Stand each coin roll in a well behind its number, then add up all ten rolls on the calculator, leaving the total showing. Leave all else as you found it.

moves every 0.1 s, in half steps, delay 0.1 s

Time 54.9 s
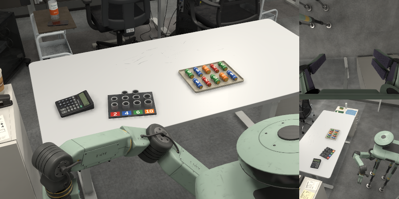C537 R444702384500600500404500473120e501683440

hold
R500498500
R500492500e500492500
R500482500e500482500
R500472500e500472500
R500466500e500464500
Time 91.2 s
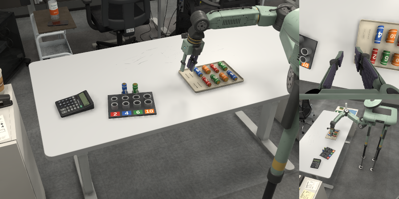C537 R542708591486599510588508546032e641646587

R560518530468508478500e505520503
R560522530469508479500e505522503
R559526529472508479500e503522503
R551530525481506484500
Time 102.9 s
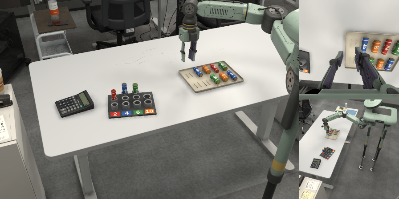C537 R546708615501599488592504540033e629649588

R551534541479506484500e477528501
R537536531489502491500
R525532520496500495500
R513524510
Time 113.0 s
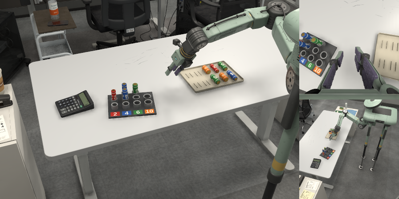C537 R525705580466587536583510555033e629643587

R579508543468508478500
R576508543469508479500
R579510543469508479500e544514499
R579512543469508479500e536512499
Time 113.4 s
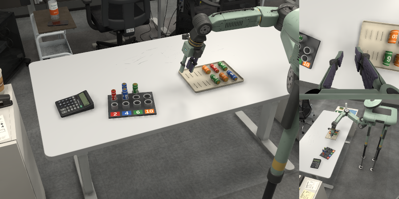C537 R542707589482597515587509548033e642646587

R576512543469508479500e528516499
R575514541469508479500e521518500
R575518541468508478500e514520501
R572520538471508478500e507518502
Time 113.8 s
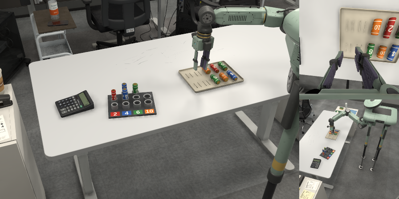C537 R561710599499599489591505540033e650651587

R569524538472508479500e504520502
R561526535479506484500e504520502
R546528526488504489500e510516499
R531526518
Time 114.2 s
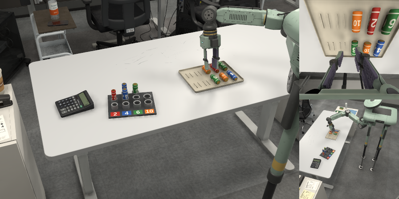C537 R573715606509596474593501536033e651654588

R516520510499500498500
R505514503
R501506502
hold
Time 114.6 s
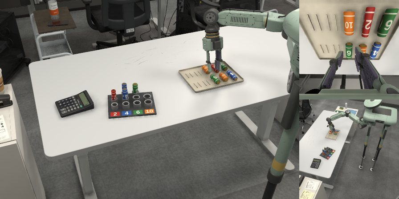C537 R576719608510596472593501536033e652657588

hold
hold
hold
R499516498
R499532498502500499500
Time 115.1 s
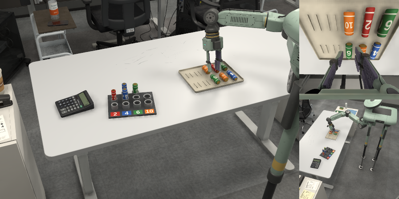C537 R576719608510596473593501536033e652657588

R500540500
R500538500e498514501
R500530500e500508500
R498520501500500500481
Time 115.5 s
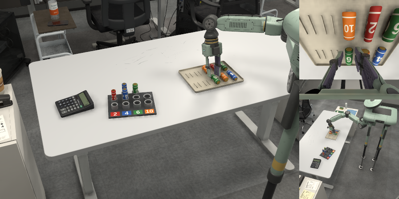C537 R576727608511596473593500536033e652661588

R500508500
hold
hold
hold
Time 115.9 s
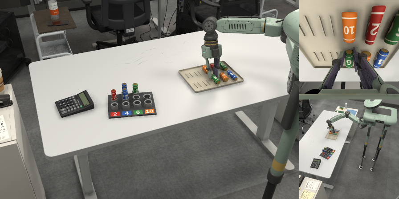C537 R576729608511596473593500536023e651661588

hold
R502498499
R502486499
R500468500
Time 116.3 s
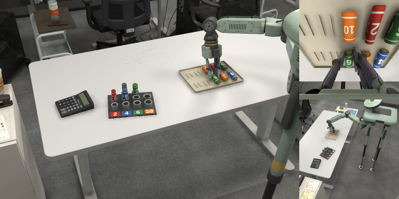C537 R576729607511596473593500536023e652661588

R500452500
R500446500e499470498
R500464500
R498486501
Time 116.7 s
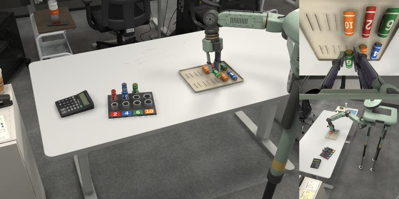C537 R576719607510596473593500536023e652657588

hold
R500498500
R499494498
R492478494504498502500
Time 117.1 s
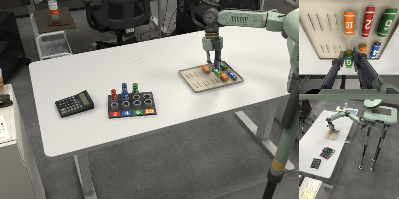C537 R576719607511596473593500536023e652656588

R480462486510498505500
R462456474519496513500
R447462466526492518500e512468492
R439468460528492521500e505468493
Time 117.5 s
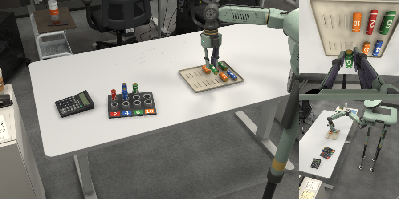C537 R570711603505599484592502538023e653653587

R435474458528492521500e499476496
R434478457529492522500e495478497
R435482458529492522500
R432486458531492521500
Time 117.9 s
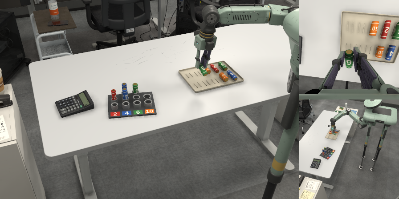C537 R556706594490599506589507545023e653646586

R434488459530492519500
R432490458530492519500e464482501
R432492458529492522500e460482500
R431494459529490522500e453486501
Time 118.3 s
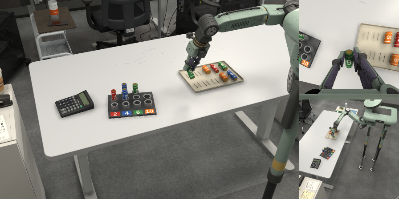C537 R541704585474593528585508552023e646643586

R431496459531490521500
R432496461531492521500
R432498461530492519500
R431498462530492519500
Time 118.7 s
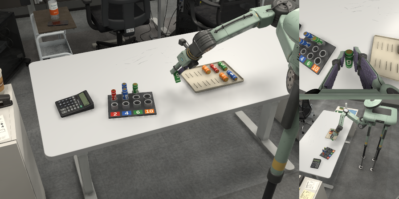C537 R524703575456576547579508560023e630641586

R431500462531492521500
R429502463529492522500
R430506465531492521500e413514485
R429508466531492521500e407520477
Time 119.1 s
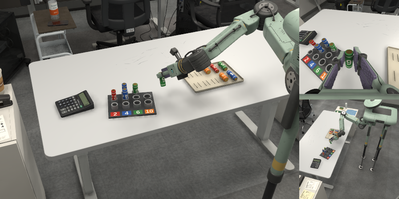C537 R510703568444559558575506566023e617643585

R427510467531492521500e410526475
R428514472530492519500e417532474
R431516478527494516500e423532471
R442518484518496511500
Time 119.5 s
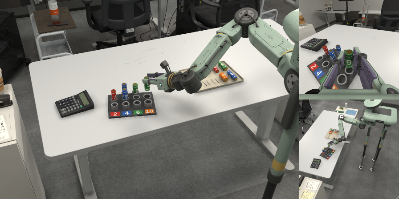C537 R495706561433536565570502571023e598648580

R453520491508498506500
R468518496
R480514501
R493506504
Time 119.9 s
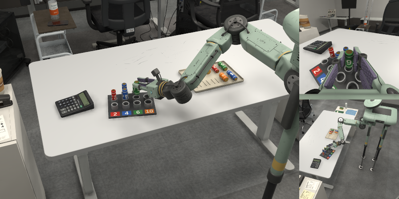C537 R485710559431529566569501572023e587654575

hold
hold
hold
R500498500503500500500
hold
